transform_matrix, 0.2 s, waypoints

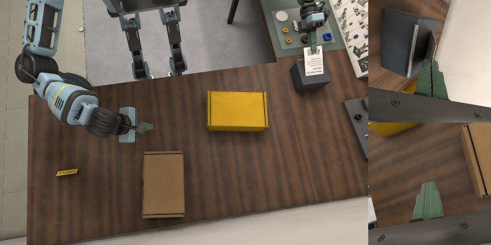R 549 -85 144, -3 56 -83, 97 -19 -17, 0. L 348 619 117, 93 -4 -35, 35 -2 94, 0. Base. Camera 788 -14 1008, -26 6 -96, 20 98 1
right matrix: 0.251 0.968 -0.033 0.549 0.808 -0.190 0.558 -0.085 0.534 -0.167 -0.829 0.144; gripper: 0.000
left matrix: 0.042 0.353 0.935 0.348 0.999 -0.020 -0.037 0.619 0.005 0.935 -0.353 0.117; gripper: 0.000
base: 0.000 0.000 0.000

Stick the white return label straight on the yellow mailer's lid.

right matrix: 0.358 0.933 0.020 0.539 0.780 -0.311 0.543 -0.081 0.513 -0.178 -0.840 0.145
left matrix: 0.047 0.357 0.933 0.346 0.999 -0.022 -0.041 0.618 0.006 0.934 -0.358 0.146
